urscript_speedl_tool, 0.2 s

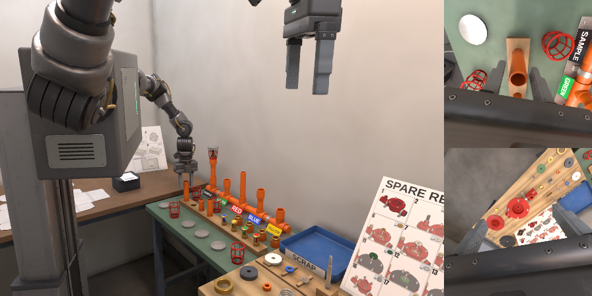R 133 27 512, 0 100 0, -12 0 99, 110. L -176 573 1463, 0 100 0, 91 0 42, 42. Base. Camera 668, 0 25 97, 100 -1 0

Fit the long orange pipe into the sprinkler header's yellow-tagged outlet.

speedl(in_tool([0.000, 0.000, 0.000, 0.00, 0.00, 0.00]), a=5) # right
rq_move(0) # right
speedl(in_tool([0.000, 0.002, 0.023, 0.00, 0.00, 0.00]), a=5) # left
rq_move(157) # left
set_base([0.000, 0.000, 0.00])
